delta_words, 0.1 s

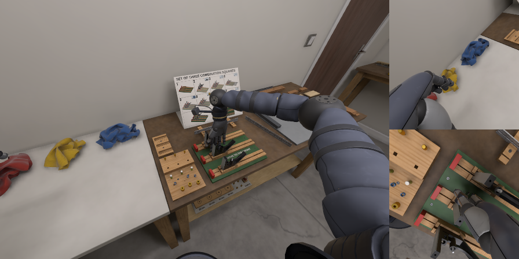R 116 477 384, 28 53 -80, -17 85 50, 30, tips 55 104 74, 27 144 97, 4 154 102, -18 145 98, -40 123 85. L -437 262 141, 0 100 0, 24 0 -97, 96, tips 15 12 123, 21 -106 124, 4 -106 125, -13 -107 122, -28 -104 102. Base. Camera 568, 0 68 74, 100 0 0

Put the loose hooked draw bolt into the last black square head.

R left 13 near 6 tipaway 0 close 1t501500500i500501500m501499500r500500500 L right 0 B500500500
